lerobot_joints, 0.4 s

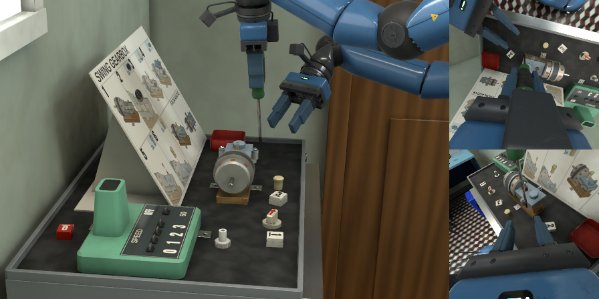R joints 15 11 90 55 -86 106, 574 -161 99, 38 74 -55, 89 -46 0, 42. L joints -26 52 59 9 -110 -145, 623 -85 212, -6 -14 -99, -11 99 -13, 30. Torso joints 845. Base. Camera 428 1333 596, 17 -92 -35, -98 -18 2
{"right_j1.pos": 15.1, "right_j2.pos": 10.8, "right_j3.pos": 89.9, "right_j4.pos": 55.1, "right_j5.pos": -86.1, "right_j6.pos": 105.6, "right_grip.pos": 45, "left_j1.pos": -25.8, "left_j2.pos": 51.9, "left_j3.pos": 59.1, "left_j4.pos": 9.3, "left_j5.pos": -110.4, "left_j6.pos": -145.0, "left_grip.pos": 32, "t1.pos": 845.0, "forward.pos": 0.0, "left.pos": 0.0, "turn_left.pos": 0.0}

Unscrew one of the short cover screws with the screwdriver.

{"right_j1.pos": 15.2, "right_j2.pos": 10.8, "right_j3.pos": 90.0, "right_j4.pos": 55.1, "right_j5.pos": -86.2, "right_j6.pos": 105.5, "right_grip.pos": 45, "left_j1.pos": -27.8, "left_j2.pos": 55.1, "left_j3.pos": 55.1, "left_j4.pos": 0.2, "left_j5.pos": -113.3, "left_j6.pos": -168.4, "left_grip.pos": 0, "t1.pos": 845.0, "forward.pos": -0.1, "left.pos": 0.1, "turn_left.pos": 0.0}
